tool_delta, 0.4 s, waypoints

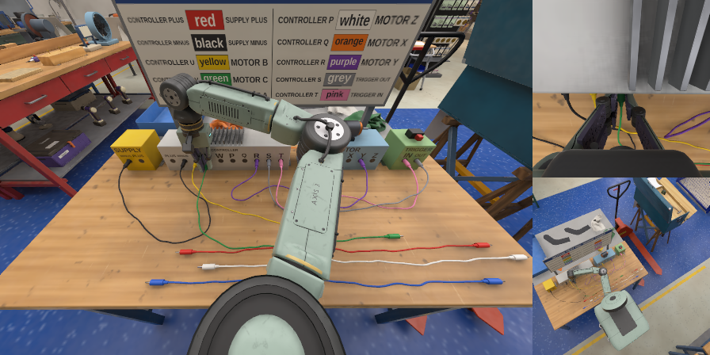R -210 415 459, 0 100 1, 100 0 1, 12. Base. Head 0 46. Camera 478, 0 72 69, 100 0 0

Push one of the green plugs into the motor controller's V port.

R517500500500500500488 E501500
